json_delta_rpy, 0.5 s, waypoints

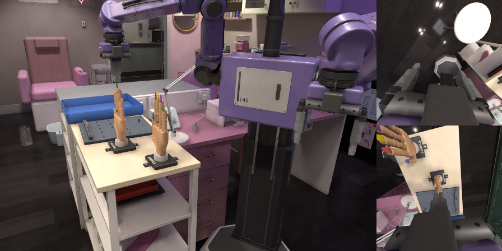R 396 -448 286, 0 0 -100, 85 -52 0, 1. L 504 249 245, 0 0 -100, 0 -100 0, 94. Base. Camera 1115 268 475, -81 -47 -35, -51 86 2

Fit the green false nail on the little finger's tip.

{"right": {"position": {"x": -0.1, "y": 12.6, "z": -28.7}, "rotation": {"roll": 0.1, "pitch": 0.4, "yaw": 0.3}, "grip": 0.02}, "left": {"position": {"x": 0.5, "y": -0.7, "z": -0.1}}}
